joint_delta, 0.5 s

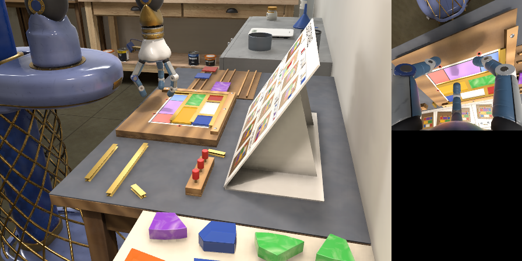R joints -4 20 -2 139 -2 19 -35, 368 7 67, 3 -2 -100, 77 64 1, 70, tips 0 -43 145, 37 22 146, -37 22 145. Torso joints 586. Base. Camera 739 -929 435, -24 86 -45, 97 26 -2

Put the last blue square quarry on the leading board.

R268574469360547581820501t500500500i500500500m500500500 B500500500
